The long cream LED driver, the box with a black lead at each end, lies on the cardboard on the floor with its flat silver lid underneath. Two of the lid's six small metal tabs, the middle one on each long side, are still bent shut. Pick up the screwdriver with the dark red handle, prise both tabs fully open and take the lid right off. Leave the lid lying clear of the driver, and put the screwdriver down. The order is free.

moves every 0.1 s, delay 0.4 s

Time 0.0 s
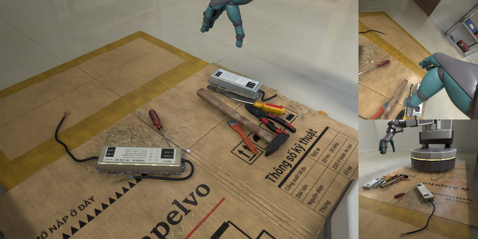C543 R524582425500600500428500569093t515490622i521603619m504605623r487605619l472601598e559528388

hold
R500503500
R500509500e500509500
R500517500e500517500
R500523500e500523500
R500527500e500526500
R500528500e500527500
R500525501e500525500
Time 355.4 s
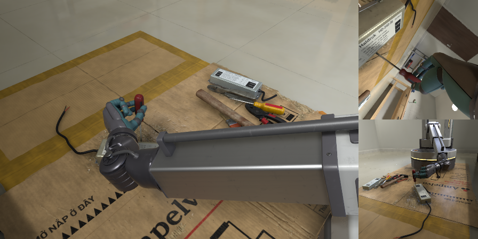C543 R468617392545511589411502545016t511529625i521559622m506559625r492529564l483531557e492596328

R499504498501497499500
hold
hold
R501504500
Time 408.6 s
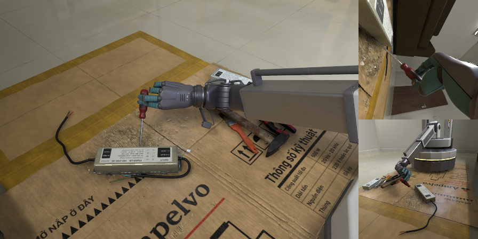C543 R472626413420532551440455434017t518537620i521569624m507567624r492529564l483531557e542606390

R495501499499509491500
R495501498499508491500t506542473i499470489m498478488
R495501499498508490500
R495501499498508490500t506544472i499472490m498480490
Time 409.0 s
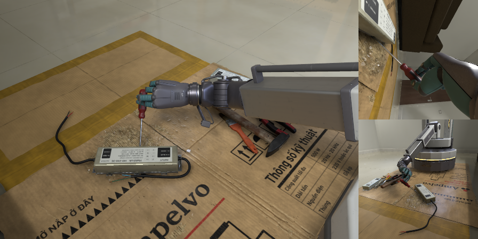C543 R472626413431543559428463442016t518534621i521566623m507565623r492529564l483531557e540599384

R495502501498507491500
R496504502496506492500t506545471i497471490m506484492
R496506504494503494500i493470489
R497508506492501496500
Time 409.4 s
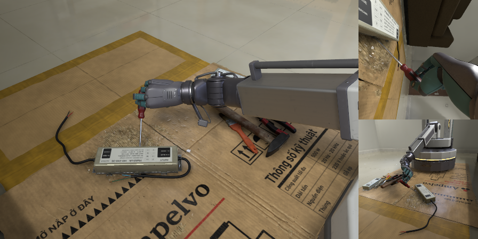C543 R470626413445552565417472452016t518533622i521565623m500561621r492529564l483531557e535593379

R497509507492500497500i496472490m499485493
R497508506493500497500
R498505503496500498500
R500502501498500499500t505547469i498473490
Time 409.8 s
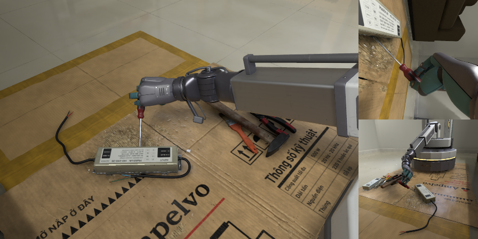C543 R469627415454561564412477459016t519531623i524563623m507560621r492529564l483531557e531590381

hold
hold
Ri500474491
hold
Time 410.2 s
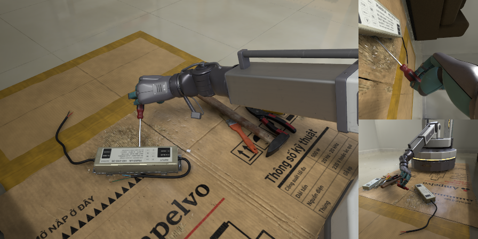C543 R468630417456567559411476460016t518531623i521563623m504561621r492529564l483531557e530590384

hold
R500504500498500500500i493470488
R500506501497500499500
R500506503496499499500
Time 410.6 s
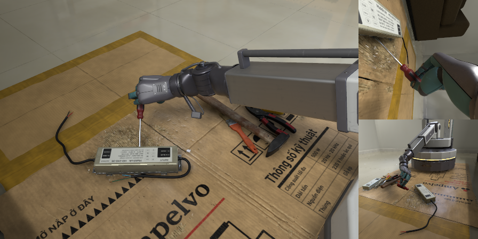C543 R468630417456568559411476461016t518532623i524564623m504561622r492529564l483531557e530590385

R500505504496499500500i497472490m501485493
R500505504495500500500
R500505503495500500500
R500505503496500500500
